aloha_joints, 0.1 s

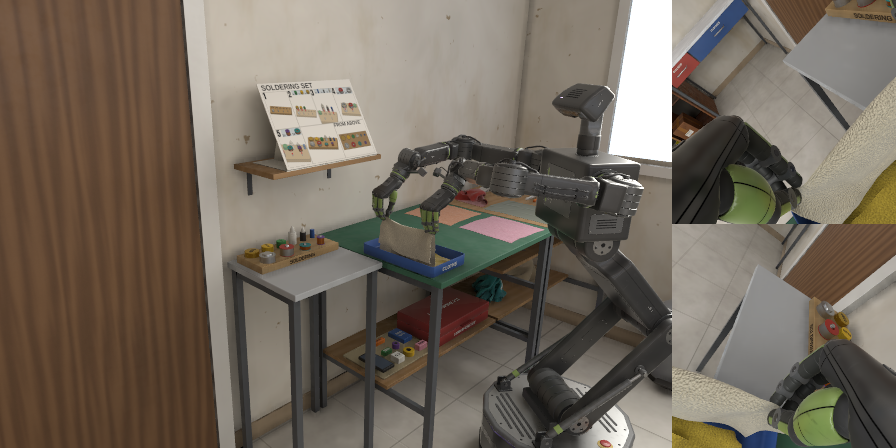R joints 97 49 -96 85 -96 52 -164, 606 -237 148, 2 0 -100, 92 40 2, 0, tips 15 41 125, 21 56 125, 4 53 126, -13 47 122, -28 49 109. L joints 99 -2 -97 87 63 -98 111, 493 -75 148, 4 2 -100, -92 -39 -4, 0, tips 15 -38 125, 23 -50 126, 4 -47 125, -12 -47 122, -28 -49 109. Torso joints 364. Base. Camera 986 1550 711, -11 -94 -31, -99 11 0
[1.736, -0.039, -1.695, 1.525, 1.100, -1.709, 1.941, 0.00, 0.015, -0.038, 0.125, 0.023, -0.050, 0.126, 0.004, -0.047, 0.125, -0.012, -0.047, 0.122, -0.028, -0.049, 0.109, 1.684, 0.859, -1.677, 1.489, -1.671, 0.914, -2.862, 0.00, 0.015, 0.041, 0.125, 0.021, 0.056, 0.125, 0.004, 0.053, 0.126, -0.013, 0.047, 0.122, -0.028, 0.049, 0.109, 0.364, 0.000, 0.000, 0.000]

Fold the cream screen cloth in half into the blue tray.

[1.717, -0.070, -1.714, 1.542, 1.077, -1.726, 1.991, 0.00, 0.017, -0.055, 0.117, 0.020, -0.039, 0.121, 0.005, -0.042, 0.122, -0.012, -0.048, 0.122, -0.028, -0.049, 0.109, 1.662, 0.910, -1.682, 1.545, -1.696, 0.879, -2.848, 0.01, 0.017, 0.061, 0.117, 0.020, 0.047, 0.122, 0.004, 0.045, 0.122, -0.013, 0.047, 0.121, -0.028, 0.050, 0.109, 0.364, 0.000, 0.000, 0.000]
